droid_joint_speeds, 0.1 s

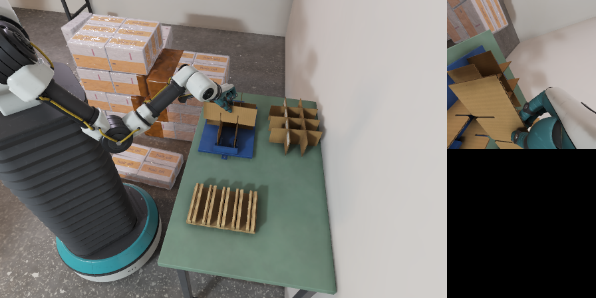R joints 23 11 94 22 -69 -55, 594 -292 187, 40 -33 -86, 69 73 4, 0, tips 16 40 125, 24 53 126, 7 53 126, -10 43 56, -22 42 51. Torso joints 453. Base. Camera 67 -929 917, 40 51 -76, 81 -58 4

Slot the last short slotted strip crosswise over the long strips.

[-0.01, 0.02, 0.00, 0.06, 0.01, -0.04, 1.00, 0.000, 0.000, 0.000, 0.000, 0.000, 0.000, 0.000, 0.000, 0.000, 0.000, 0.000, 0.000, 0.000, 0.000, 0.000, 0.000, 0.000, 0.000, 0.00]
